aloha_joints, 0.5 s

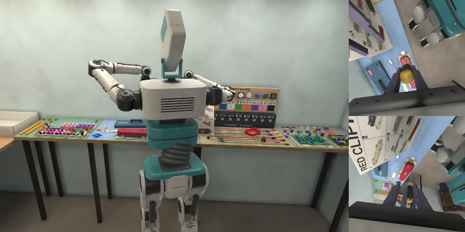R joints 73 45 -58 118 -77 72 -19, 389 -18 254, 0 68 -73, -100 0 0, 44. L joints 118 33 -102 116 113 -84 -39, 365 105 224, 0 1 -100, -89 46 1, 35. Torso joints 382. Base. Camera -1049 264 712, 91 -23 -35, -24 -97 2
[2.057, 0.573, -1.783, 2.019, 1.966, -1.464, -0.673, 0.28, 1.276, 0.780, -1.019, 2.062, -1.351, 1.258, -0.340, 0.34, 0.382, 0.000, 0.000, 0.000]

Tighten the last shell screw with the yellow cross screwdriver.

[1.970, 0.581, -1.706, 2.015, 1.909, -1.509, -1.442, 0.01, 1.275, 0.779, -1.020, 2.060, -1.352, 1.258, -0.342, 0.34, 0.382, 0.000, 0.000, 0.000]
